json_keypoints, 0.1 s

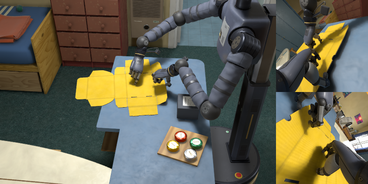R 573 -65 16, 24 1 -97, 5 100 2, 39, tips 8 8 124, 13 81 125, 6 43 72, -10 41 64, -21 39 58. L 431 5 36, 10 -7 -99, -86 49 -12, 32, tips 20 -13 109, 16 -77 107, 6 -43 75, -10 -40 66, -22 -39 59. Base. Camera 512 1544 1236, 3 -77 -63, -100 -2 -2
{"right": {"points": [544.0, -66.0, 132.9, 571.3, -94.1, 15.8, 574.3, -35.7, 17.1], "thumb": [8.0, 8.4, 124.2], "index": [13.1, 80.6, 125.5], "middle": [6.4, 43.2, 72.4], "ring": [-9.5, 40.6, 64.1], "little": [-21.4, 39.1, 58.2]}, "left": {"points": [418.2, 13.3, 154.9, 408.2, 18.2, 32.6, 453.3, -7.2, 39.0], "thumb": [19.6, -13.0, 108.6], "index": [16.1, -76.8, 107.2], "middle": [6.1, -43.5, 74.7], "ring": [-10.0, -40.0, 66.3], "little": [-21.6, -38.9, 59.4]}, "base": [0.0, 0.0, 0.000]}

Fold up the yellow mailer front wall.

{"right": {"points": [545.0, -68.3, 107.8, 568.1, -104.8, -9.9, 571.5, -32.2, -9.3], "thumb": [15.3, 0.2, 124.7], "index": [15.5, 93.0, 125.5], "middle": [6.4, 43.2, 72.5], "ring": [-9.5, 40.6, 64.9], "little": [-21.2, 39.1, 58.3]}, "left": {"points": [451.8, 16.3, 173.8, 444.5, 19.2, 51.9, 485.2, -1.0, 57.6], "thumb": [13.6, -19.0, 104.6], "index": [16.0, -76.9, 107.2], "middle": [6.1, -43.5, 74.1], "ring": [-10.1, -40.0, 66.4], "little": [-21.4, -38.9, 59.2]}, "base": [0.1, 0.0, 0.000]}
